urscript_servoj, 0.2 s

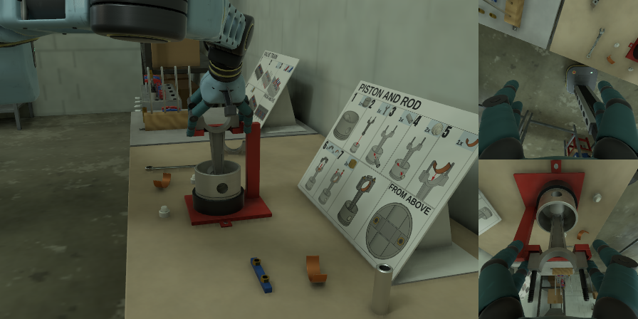R joints 100 76 -108 123 -76 52 60, 433 -183 204, 18 51 -84, -94 34 1, 102, tips 19 -59 131, 19 59 131, -19 51 133, -19 -53 133. L joints 146 72 -114 108 -65 113 -53, 377 345 422, 0 0 -100, 0 -100 0, 112, tips 19 66 131, 19 -66 131, -19 -66 131, -19 66 131. Torso joints 741. Base. Camera 7 -914 416, 52 79 -33, 84 -55 0
servoj([1.7482, 1.3204, -1.8919, 2.1402, -1.3344, 0.9088, 1.0531]) # right
rq_move(23) # right
set_thumb([0.019, -0.059, 0.131]) # right
set_index([0.019, 0.059, 0.131]) # right
set_middle([-0.019, 0.051, 0.133]) # right
set_ring([-0.019, -0.053, 0.133]) # right
servoj([2.5501, 1.2638, -1.9915, 1.8783, -1.1337, 1.9777, -0.9253]) # left
rq_move(0) # left
set_thumb([0.019, 0.066, 0.131]) # left
set_index([0.019, -0.066, 0.131]) # left
set_middle([-0.019, -0.066, 0.131]) # left
set_ring([-0.019, 0.066, 0.131]) # left
set_torso([0.741])
set_base([0.000, 0.000, 0.0000])

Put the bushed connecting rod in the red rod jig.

servoj([1.7488, 1.3212, -1.8907, 2.1395, -1.3304, 0.9097, 1.0511]) # right
rq_move(22) # right
set_middle([-0.019, 0.045, 0.137]) # right
set_ring([-0.019, -0.045, 0.137]) # right
servoj([2.5496, 1.2639, -1.9918, 1.8777, -1.1342, 1.9773, -0.9262]) # left
set_base([0.000, 0.000, -0.0001])
